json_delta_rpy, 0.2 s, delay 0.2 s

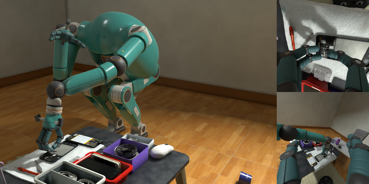R 537 72 410, 61 78 -12, 77 -55 34, 126, tips 0 -75 146, 12 74 147, -12 74 147. L 827 241 37, 25 3 -97, -95 -16 -25, 15, tips 0 19 130, 12 -16 131, -12 -10 131. Camera 1520 1090 610, -80 -52 -30, -54 84 1

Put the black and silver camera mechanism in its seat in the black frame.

{"right": {"position": {"x": 0.0, "y": -0.1, "z": 0.0}}, "left": {"position": {"x": -0.1, "y": 0.3, "z": -1.5}, "grip": 0.00}}
